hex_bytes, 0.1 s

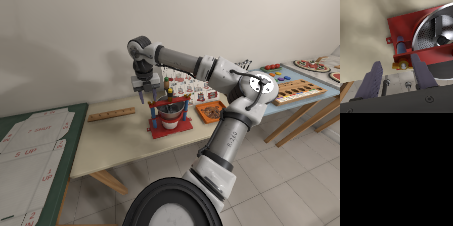R -102 345 427, -1 100 3, 95 0 32, 48. Camera 566, 0 71 70, 100 0 0

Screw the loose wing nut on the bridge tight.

81981B77D8008007FF90B
